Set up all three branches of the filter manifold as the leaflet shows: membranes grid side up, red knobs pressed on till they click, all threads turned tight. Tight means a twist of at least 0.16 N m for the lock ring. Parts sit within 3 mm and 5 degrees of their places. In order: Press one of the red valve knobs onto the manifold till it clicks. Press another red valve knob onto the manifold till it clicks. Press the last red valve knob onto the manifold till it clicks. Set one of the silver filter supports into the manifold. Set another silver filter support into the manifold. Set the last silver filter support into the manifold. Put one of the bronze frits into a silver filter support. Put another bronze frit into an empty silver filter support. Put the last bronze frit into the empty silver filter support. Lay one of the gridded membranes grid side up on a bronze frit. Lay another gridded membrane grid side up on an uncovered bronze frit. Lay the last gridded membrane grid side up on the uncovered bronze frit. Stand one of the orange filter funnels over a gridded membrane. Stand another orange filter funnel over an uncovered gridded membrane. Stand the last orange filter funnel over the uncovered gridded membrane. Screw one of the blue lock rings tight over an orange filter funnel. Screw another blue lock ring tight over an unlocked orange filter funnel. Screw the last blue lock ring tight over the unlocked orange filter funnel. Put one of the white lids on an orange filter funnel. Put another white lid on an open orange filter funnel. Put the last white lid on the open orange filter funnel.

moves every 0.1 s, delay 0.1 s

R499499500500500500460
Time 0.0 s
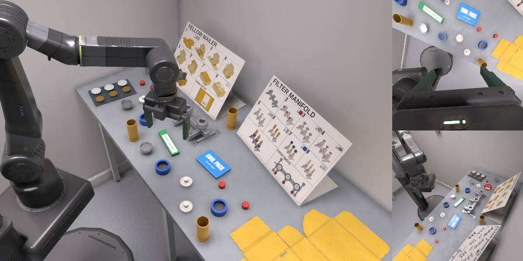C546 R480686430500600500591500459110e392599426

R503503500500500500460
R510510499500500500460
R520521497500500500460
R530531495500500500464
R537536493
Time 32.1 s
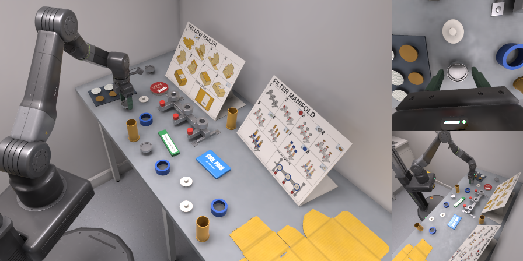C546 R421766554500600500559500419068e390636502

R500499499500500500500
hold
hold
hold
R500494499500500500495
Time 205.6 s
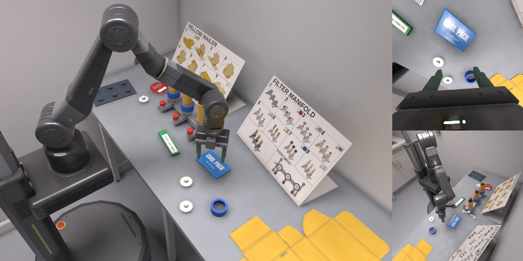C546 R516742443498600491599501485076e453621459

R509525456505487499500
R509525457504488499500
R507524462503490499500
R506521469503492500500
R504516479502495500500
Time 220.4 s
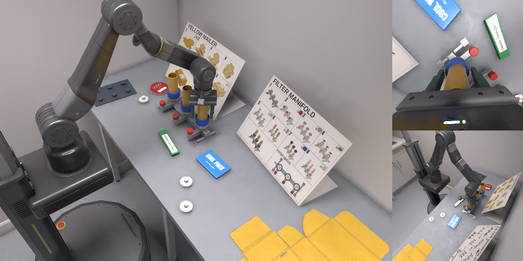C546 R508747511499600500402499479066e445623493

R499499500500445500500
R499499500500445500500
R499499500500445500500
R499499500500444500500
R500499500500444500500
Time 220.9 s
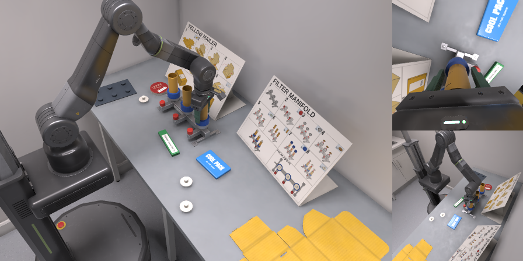C546 R508747511500600500469499405066e445623493

R500499499500445500500
R499499499500445500500
R499499500500445500500
R499499500500445500500
R500499500500445500500
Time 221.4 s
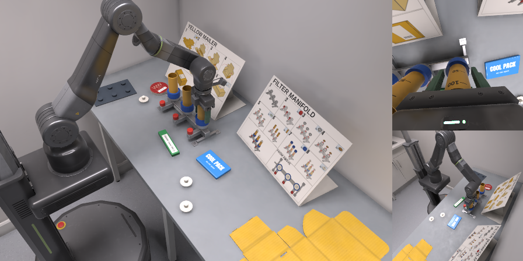C546 R508746511500600500566500425066e445623493

R500499500500444499500
R499499500500444499500
R499499499500445500500
R499499499500445500500
R499499500500445500500
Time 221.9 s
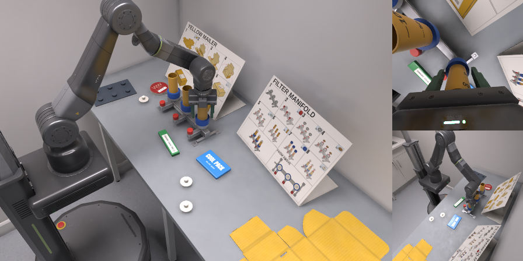C546 R509746511501600500598499520066e445622492

R499499500500445500500
R499499500500445500500
R499499500500444500500
R499499500500444499500
R500500500500445499500
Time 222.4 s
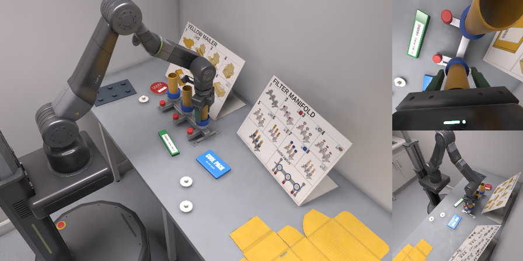C546 R508746512500600501531499595066e445622492

R499499499500446500500
R499499499500463500500
R499499500500486500500
hold
hold
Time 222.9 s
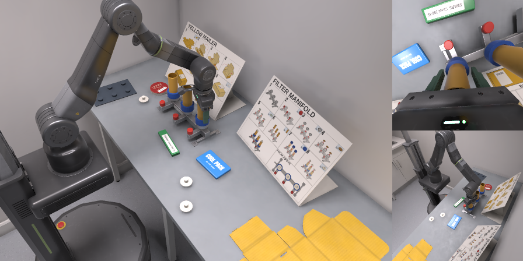C546 R508746511500600501468499595066e445622492

R499499499500500500490
hold
hold
hold
R500500500500502500500
R500500500500519500500
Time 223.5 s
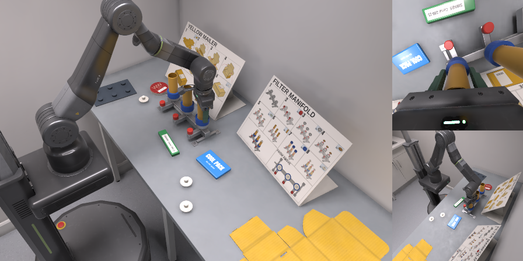C546 R508746511500600500468500595058e445623492

R499500500500541500500
R499499500500552500500
R499499500500555499500
R499499501500556499500
R499499501501555500500
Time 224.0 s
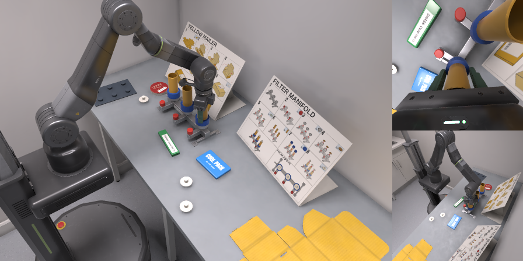C546 R509746511500600500548500588058e445622492

R500500501501555500500
R500500500500556500500
R500499501500556499500
R500499500500555499500
R500499500500555500500
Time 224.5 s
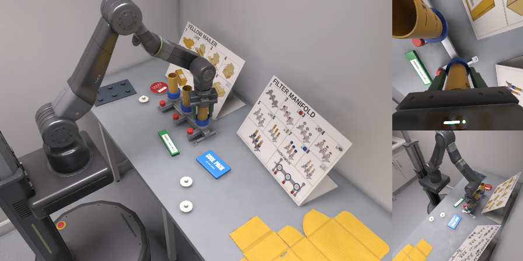C546 R508746511500600500599500513058e445623493

R500499500500555500500
R500499500500555499500
R500499500500556499500
R500499500501556500500
R500500500501555500500
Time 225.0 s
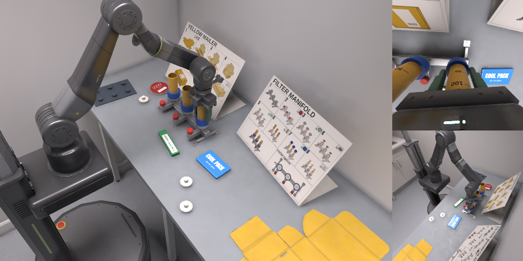C546 R508746511500600499561499421058e445623493

R499500500500555500500
R498499500500555500500
R498499500500556500500
R499499500500556500500
R499500500500555500500
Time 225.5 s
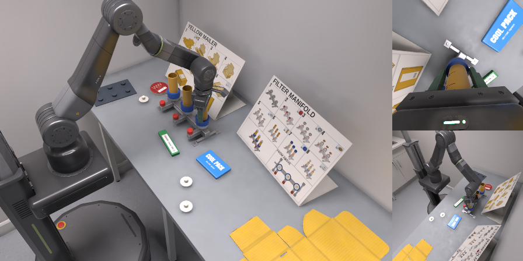C546 R508746511499600499462499408058e445623493

R499500501500555499500
R500500501500556499500
R500499501501556500500
R500499500501555500500
R500499500500555499500
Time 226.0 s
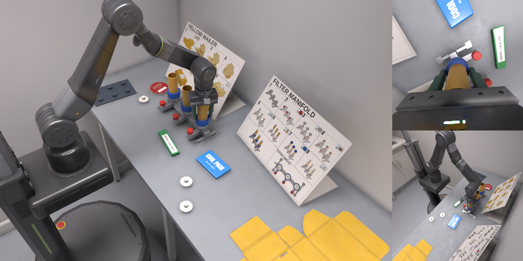C546 R508747511499600500400499497058e446623493

R500499500500555499500
R500499500500554499500
R499500500500537500500
R499500500500515500500
hold
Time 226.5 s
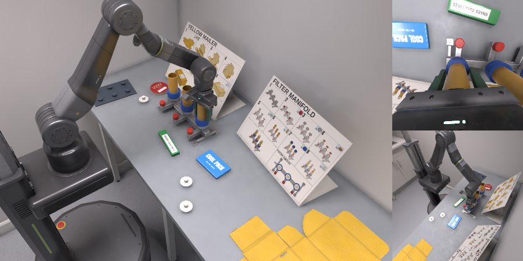C546 R509747512499600500430499572058e445623493

hold
R499499499500499500512
hold
hold
hold
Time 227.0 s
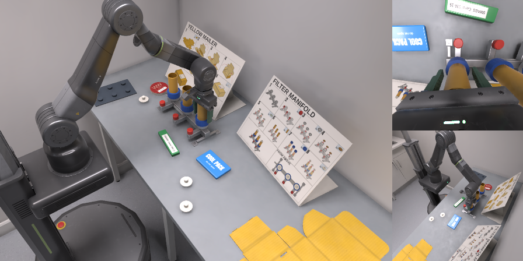C546 R509747511499600500432499573070e445623493

R499499500500499500500
R499499500500483500500
R499499500500461500500
R499499500500450500500
R499499500500448500500
R499499499501447500500
